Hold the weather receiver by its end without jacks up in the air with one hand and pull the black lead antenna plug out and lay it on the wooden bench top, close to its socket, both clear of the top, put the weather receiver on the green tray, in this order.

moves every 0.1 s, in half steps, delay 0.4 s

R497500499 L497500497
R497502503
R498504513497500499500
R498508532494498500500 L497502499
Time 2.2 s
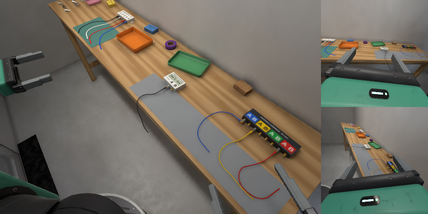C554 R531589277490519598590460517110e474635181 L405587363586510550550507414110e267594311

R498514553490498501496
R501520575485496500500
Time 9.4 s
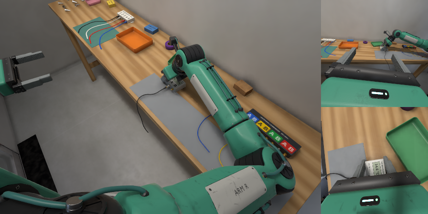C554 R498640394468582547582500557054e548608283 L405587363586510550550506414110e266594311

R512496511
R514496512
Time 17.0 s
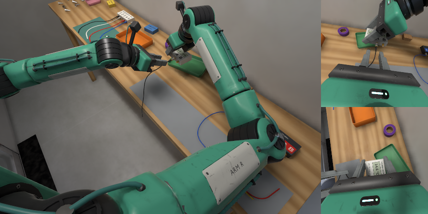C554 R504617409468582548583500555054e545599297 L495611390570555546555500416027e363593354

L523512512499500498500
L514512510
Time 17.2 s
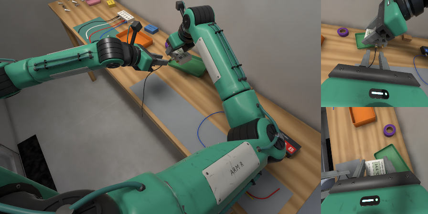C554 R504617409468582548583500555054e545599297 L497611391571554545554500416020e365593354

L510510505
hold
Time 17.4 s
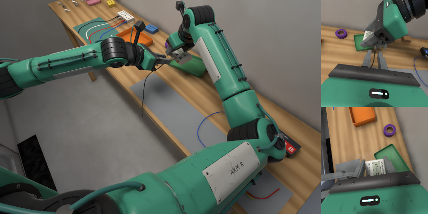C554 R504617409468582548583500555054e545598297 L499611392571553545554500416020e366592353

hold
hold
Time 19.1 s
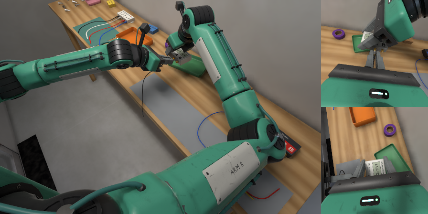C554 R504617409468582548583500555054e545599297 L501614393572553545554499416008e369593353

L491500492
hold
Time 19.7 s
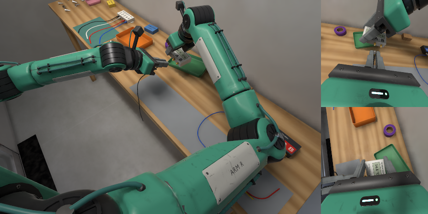C554 R504617409468582548583500555054e545598297 L497614390572553545554499416008e363595353

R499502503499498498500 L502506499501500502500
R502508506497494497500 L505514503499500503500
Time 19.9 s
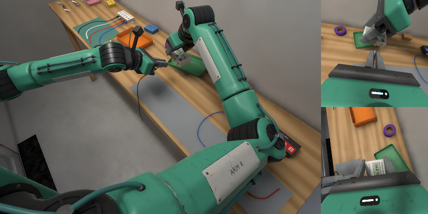C554 R504617409468582548583500555054e545598297 L497614390572553545554499416008e363595353

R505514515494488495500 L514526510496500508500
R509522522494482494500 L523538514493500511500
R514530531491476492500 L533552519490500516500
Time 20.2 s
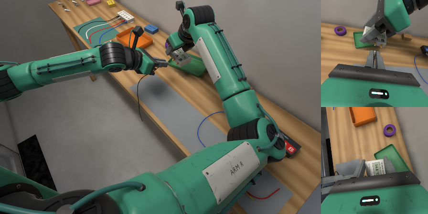C554 R504617409468582548583500555054e545599297 L497614390572553545554499416008e363595353

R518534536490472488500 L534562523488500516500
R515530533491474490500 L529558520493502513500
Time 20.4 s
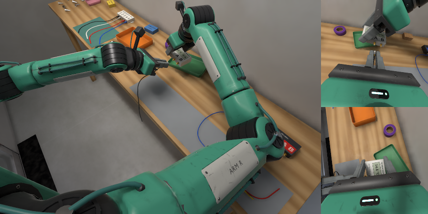C554 R505618410468583546582500557054e544598298 L498616390571554545554499416008e365595353

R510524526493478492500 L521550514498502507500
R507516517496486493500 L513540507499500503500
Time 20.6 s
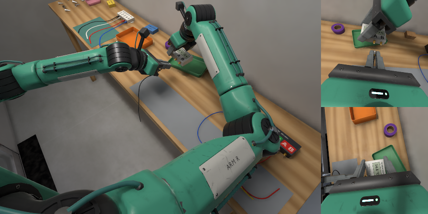C554 R506621413466584542578500562054e542598302 L501619392569558543553500415008e369593353

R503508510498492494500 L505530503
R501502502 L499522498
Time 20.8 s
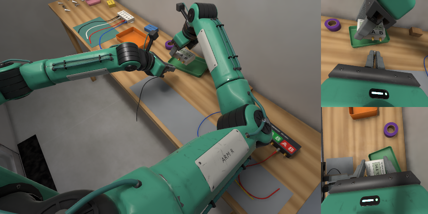C554 R508625417465587535571500570054e539596307 L505626395565564541553500415008e376592351

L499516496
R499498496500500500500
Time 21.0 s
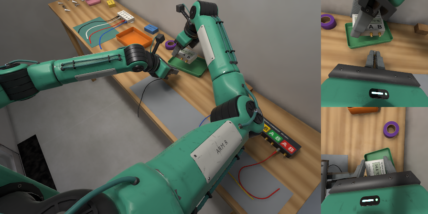C554 R510628420464589530565501576054e535594312 L508632397563567539553500415008e381592349

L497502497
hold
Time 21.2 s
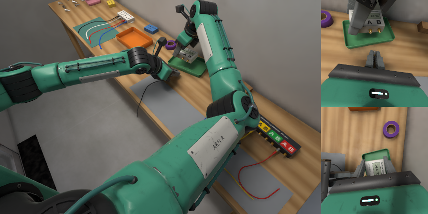C554 R510629422465590527562500579054e534593314 L509636398563567539553500415008e383593348

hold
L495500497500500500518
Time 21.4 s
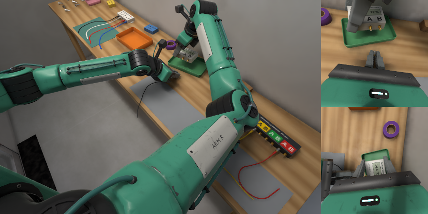C554 R511629422465590527562500579054e534593314 L509638398563567539553500415008e383594347

hold
hold
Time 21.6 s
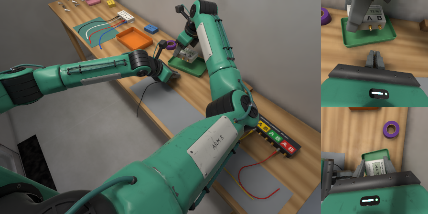C554 R511629422465590527562500579054e534593314 L509638398563567539553500415008e383594347

L497500497
L494496495
L491488492
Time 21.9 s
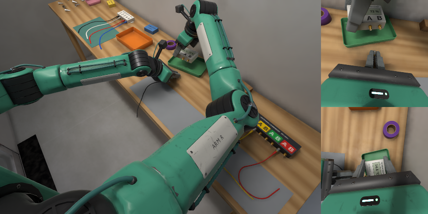C554 R511629422465590527562500579054e534593314 L509638398563567539553500415011e383594347

L486470488
L478452484499500503500
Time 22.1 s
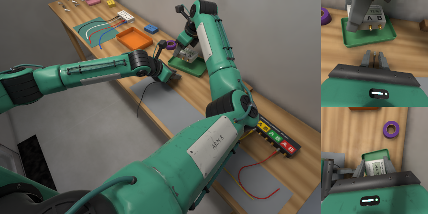C554 R511629422465590527562500579054e534593314 L509638398563567539553500415026e383594347

L465436475499500503511
L453428465499500503500e467484517
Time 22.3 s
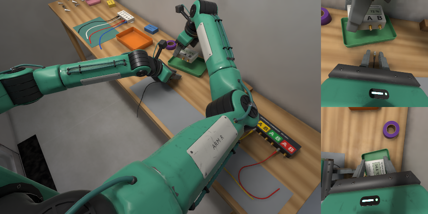C554 R511629422465590527562500579054e534593314 L509638397563567539553500415026e383594347

L441426460497500503520
L436428455497500503500
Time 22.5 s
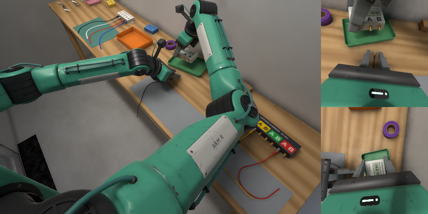C554 R511629422465590527562500579054e534593314 L507634396563567539553500415026e380592350

L438434457497500503508
L447446460
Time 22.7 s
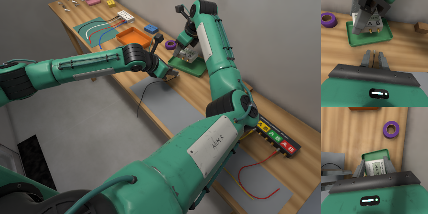C554 R511629422465590527562500579054e534593314 L503626394562568539553500415037e374590352

L461460470499500503500
L472474479
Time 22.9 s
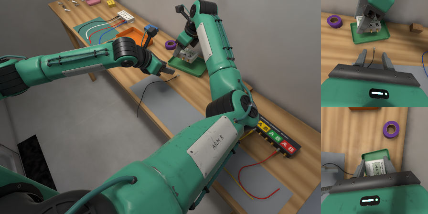C554 R511629422465590527562500579054e534593314 L498621391562568539553500415050e371589354

L484486488
hold
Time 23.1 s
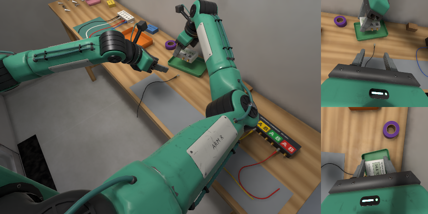C554 R511629422465590527562500579054e534593314 L492613387561569539553500415058e364586356

L497500497498500501503
hold
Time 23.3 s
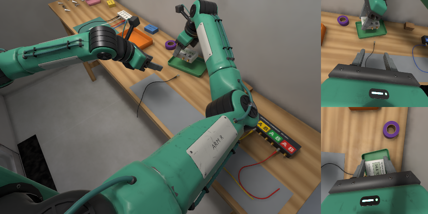C554 R511629422465590527562500579054e534593314 L487608384560570538553500415058e359584358

hold
hold
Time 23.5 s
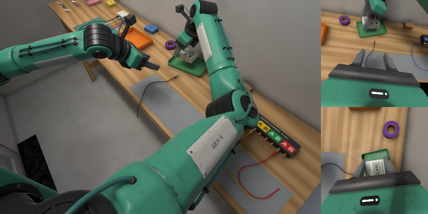C554 R511629422465590527562500579054e534593314 L485607383560570538553500415058e359584358

hold
R499506498
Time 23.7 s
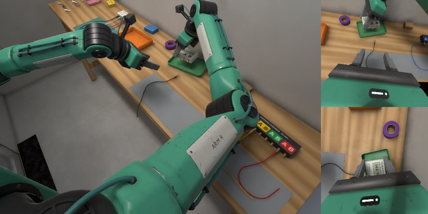C554 R511629422465590527562500579054e534593314 L485607383560570538553500415061e359584358

R502516499
R502528499
R502534499
R499532498
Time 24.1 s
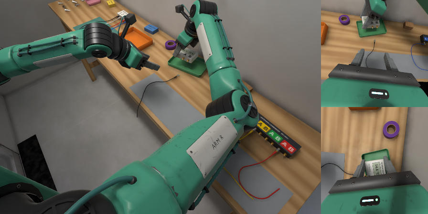C554 R511629422465590527562500579054e534593314 L485607383560571538553500415061e359584358

R499524496
R499518496
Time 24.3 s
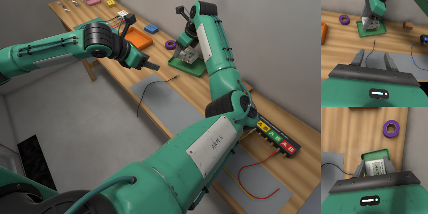C554 R511631422465590527562500579054e533593314 L485607383560571538553500415061e359584358

R497512499
R497506497
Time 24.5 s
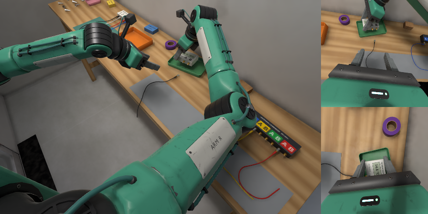C554 R511635422465590527562500579054e533595314 L485607383560571538553500415061e359584358

hold
hold
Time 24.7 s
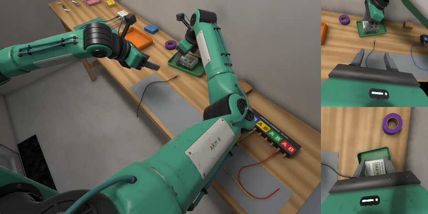C554 R512638422465590527562500579054e532597313 L485607383560571538553500415061e359584358

hold
R497500499
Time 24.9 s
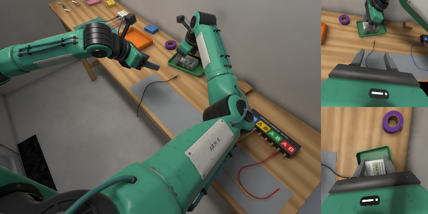C554 R512640422465590527562500579054e532597313 L485607383560571538553500415061e359584358

R497502499
R496498495
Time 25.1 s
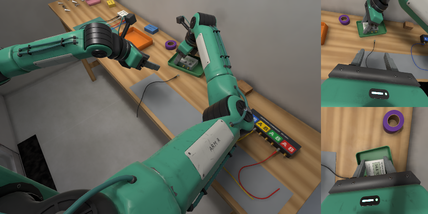C554 R512640422465590527562500579054e532597313 L485607383560571538553500415061e359584358

R497498497
hold
hold
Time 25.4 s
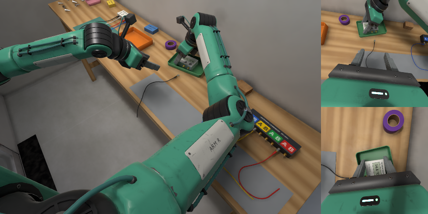C554 R512640422465590527562500579054e532597313 L485607383560571538553500415061e359584358

R499498496
hold
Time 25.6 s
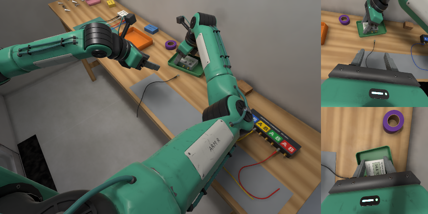C554 R511640422465590527562500579054e532597313 L485607383560571538553500415061e359584358

R497498497500500500513
hold
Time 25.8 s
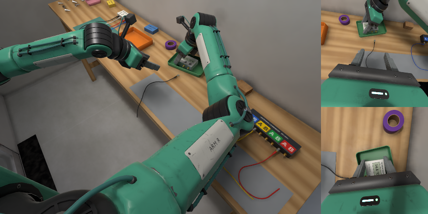C554 R512640422465590527562500579054e532597313 L485607383560571538553500415061e359584358

hold
hold
hold
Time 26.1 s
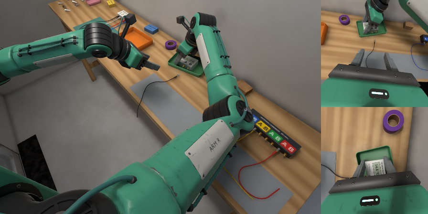C554 R512640422465590527562500579054e532597313 L485607383560571538553500415061e359584358

R499492498
R499482498
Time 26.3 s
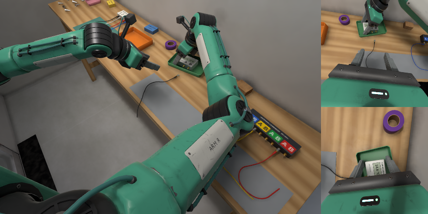C554 R511640422465590527562500579067e532597313 L485607383560571538553500415061e359584358

R499464496
R498448494500502500508
R507430481
R516422465499500498510
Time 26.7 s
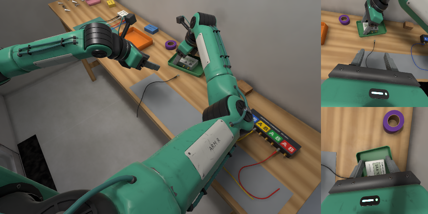C554 R512639422465590527562500579067e532597313 L485607383560571538553500415061e359584358

R529422451
R531428444500500500507
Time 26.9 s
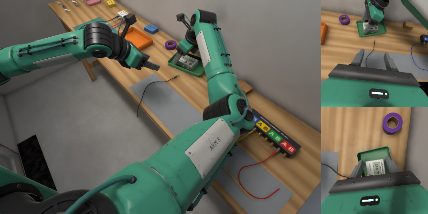C554 R512635422465590527562500579068e533595314 L485607383560571538553500415061e359584358

R529438447
R523450455498500501503e526480481
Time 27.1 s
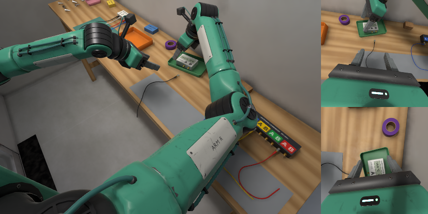C554 R513627420465590527562500578084e536592312 L485607383560571538553500415061e359584358

R515464468
R510478480
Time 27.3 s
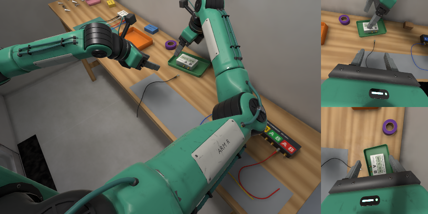C554 R516619415466590527562500578092e541591308 L485607383560571538553500415061e359584358

R505490488
hold
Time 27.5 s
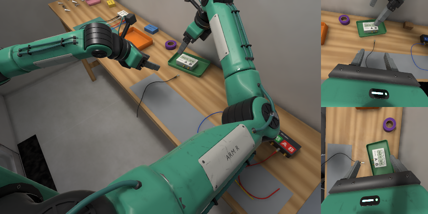C554 R518614410466590528562500578092e543590306 L485607383560571538553500415061e359584358

hold
hold
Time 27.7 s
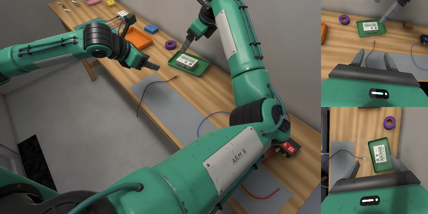C554 R520610407466590527562500578095e546588303 L485607383560571538553500415061e359584358

hold
hold
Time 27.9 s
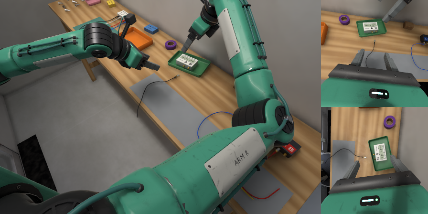C554 R521608406466590527562501578095e546587303 L485607383560571538553500415061e359584358

hold
hold
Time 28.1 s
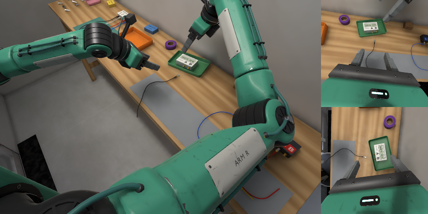C554 R521608406465590527562501578095e546587303 L485607383560571538553500415061e359584358

hold
hold
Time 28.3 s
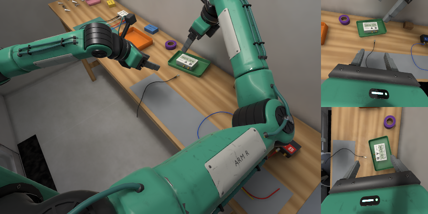C554 R521608406465590527562501578095e546587303 L485607383560571538553500415061e359584358

hold
hold
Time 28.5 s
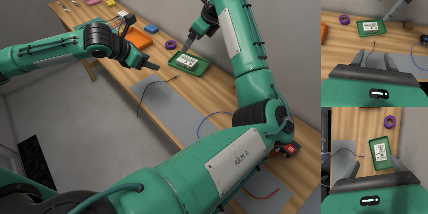C554 R521608406465590527562501578095e546587303 L485607383560571538553500415061e359584358

hold
hold
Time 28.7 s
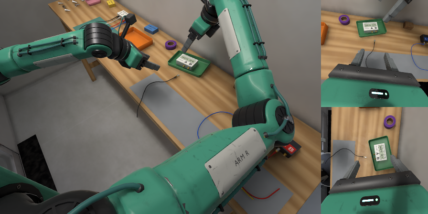C554 R521608406465590527562501578095e546587303 L485607383560571538553500415061e359584358

done
